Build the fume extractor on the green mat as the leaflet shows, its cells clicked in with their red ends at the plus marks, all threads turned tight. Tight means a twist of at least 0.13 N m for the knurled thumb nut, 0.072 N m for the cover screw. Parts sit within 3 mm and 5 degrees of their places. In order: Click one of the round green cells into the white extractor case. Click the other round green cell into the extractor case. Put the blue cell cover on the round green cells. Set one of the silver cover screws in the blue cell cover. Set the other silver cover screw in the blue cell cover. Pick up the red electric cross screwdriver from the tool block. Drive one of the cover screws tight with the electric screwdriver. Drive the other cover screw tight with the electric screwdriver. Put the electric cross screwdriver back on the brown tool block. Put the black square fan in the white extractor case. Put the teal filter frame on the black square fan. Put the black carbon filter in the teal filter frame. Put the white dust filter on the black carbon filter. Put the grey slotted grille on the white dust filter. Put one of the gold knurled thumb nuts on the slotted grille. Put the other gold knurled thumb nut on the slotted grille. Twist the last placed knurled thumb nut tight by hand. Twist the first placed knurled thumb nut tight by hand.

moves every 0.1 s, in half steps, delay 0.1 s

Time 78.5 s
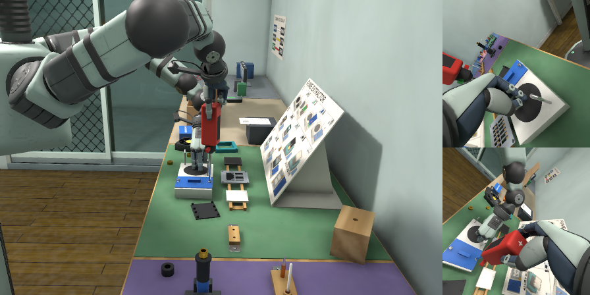C521 R496568478497600500526501597035t512514604i521562606m504562605r492536546e477510389 L486616498501600500500500600000t511462600i521462604m503458604r491465550e430528540

hold
hold
Ri497477492m500477490
Rt515542482i496479493m499475490
Rt521542482m498474489
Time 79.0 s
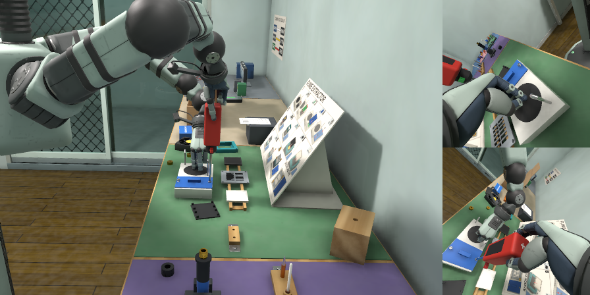C521 R496569479497600500525501597032t497516602i522557605m508564605r492536546e477510388 L486616498501600500500500600000t511462600i521462604m503458604r491465550e430528540

Rt525542482
Rt527542482
Rt528543481m494474489
R500506500496480500500t529543481
R500504500496442500500
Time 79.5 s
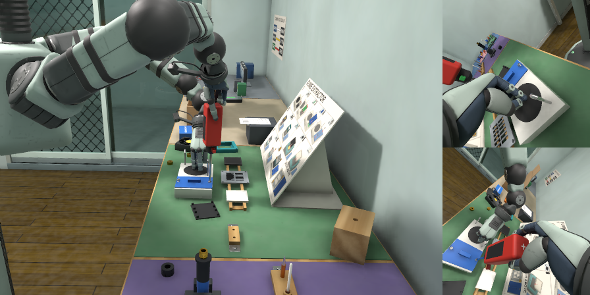C521 R496569478497600500522500598031t497516602i522557605m511563605r492536546e477510388 L486616498501600500500500600000t511462600i521462604m503458604r491465550e430528540

R505502493502418500500
R510500481510408501500t523545479i496479493
R515498488507430507500
R520498514495466511500t511546478i496476491m496477490
R508496535483492506500t506545479m497479491
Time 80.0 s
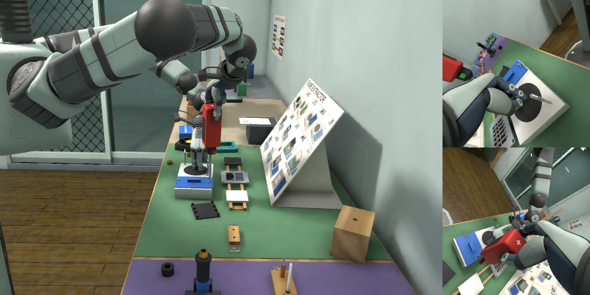C521 R498568476493600502458496591035t522513605i521561606m507560604r492536546e481509397 L486616498501600500500500600000t511462600i521462604m503458604r491465550e430528540

R487494540479500494500t503545479m498481491
R467492524488502483500i498477492m499482492
R458492501499504478500
R467492478512502482500t500545480
R486492463519502494500m501484493e494532428
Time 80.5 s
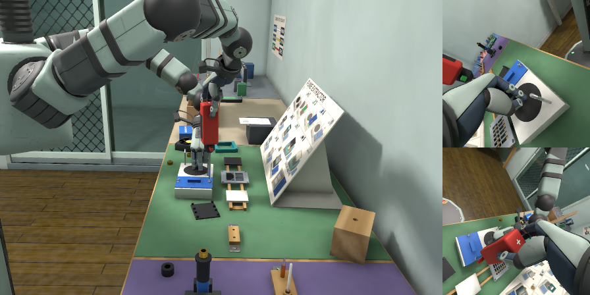C521 R494568481503600493457507590033t526514604i519562605m503557604r492536546e478505398 L486616499501600499500501600000t511462600i521462604m503458604r491465550e430528540

R512496464519500506500t493543481i499475491
R532500478512500517500
R527500503500500514500t492543481
R503498526488500503500
R489488529486500498500t494543481m501483492
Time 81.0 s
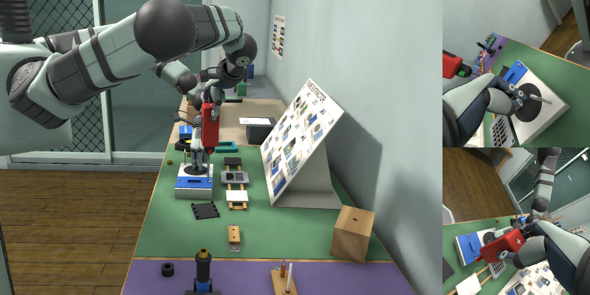C521 R497568476497600502457496590034t522514604i520562605m504559605r492536546e480509395 L486616498501600500500500600000t511462600i521462604m503458604r491465550e430528540

R490478515
R496480502
Rt499543481i497476492m499479491
hold
hold
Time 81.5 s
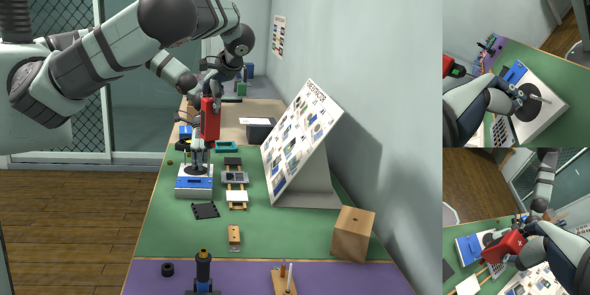C521 R496565479498600498457501590035t513514604i521562605m505562605r492536546e479507397 L486616498501600500500500600000t511462600i521462604m503458604r491465550e430528540

R496496502500502498500
R482490502500514498500
R466482500500530500500
R447482498500546500500t506543481
R437486499500558500500
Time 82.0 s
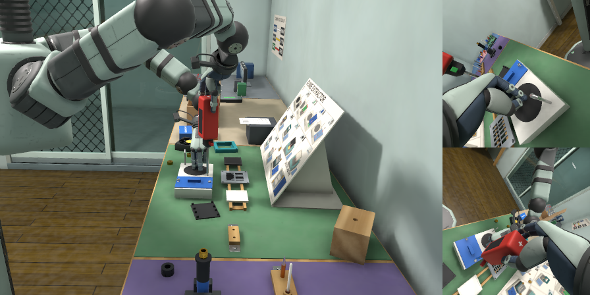C521 R492563479498600498471502596035t511514604i521561605m504562605r492536546e477507391 L486616499501600499500501600000t511462600i521462604m503458604r491465550e430528540

R432496500502562500500
R436504502502560500500
R448512500500548502500
R462512500500536502500
R480508500
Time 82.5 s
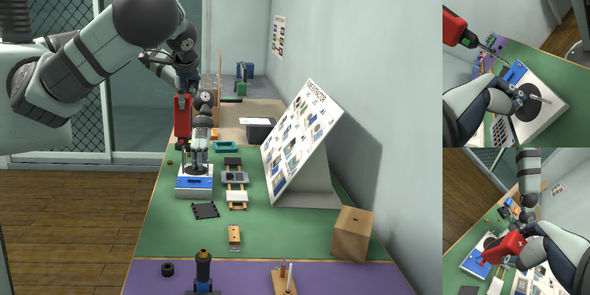C521 R476564478498600500520501598035t512514604i521562605m504562605r492536546e473505386 L486616499501600500500500600000t511462600i521462604m503458604r491465550e430528540

R492502503500506500500
hold
hold
R498504500
R498512500502500498500
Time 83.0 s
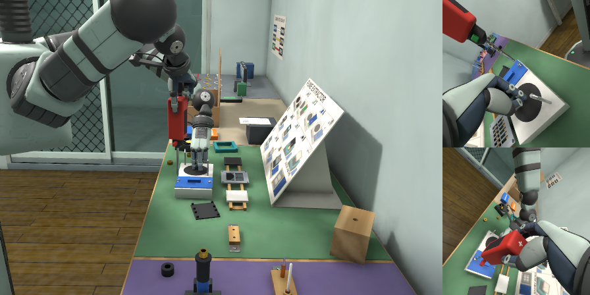C521 R475565478498600500526501597035t512514604i521562605m504562605r492536546e473504387 L486616499501600500500500600000t511462600i521462604m503458604r491465550e430528540

R498514500
R498512502t507543481
R498512502
R498514500
R498516500
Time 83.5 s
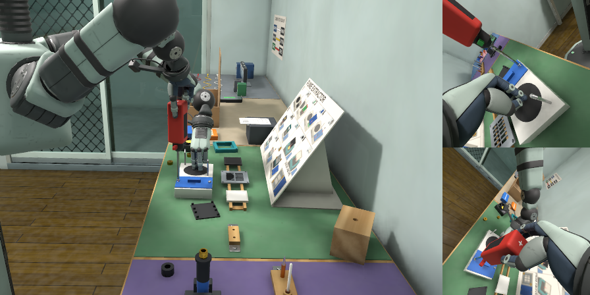C521 R475567478499600501526499597035t513514604i521562605m504562605r492536546e473505387 L486616499501600500500500600000t511462600i521462604m503458604r491465550e430528540

R498516500
Rt505544481i496476491
R498516498
hold
hold
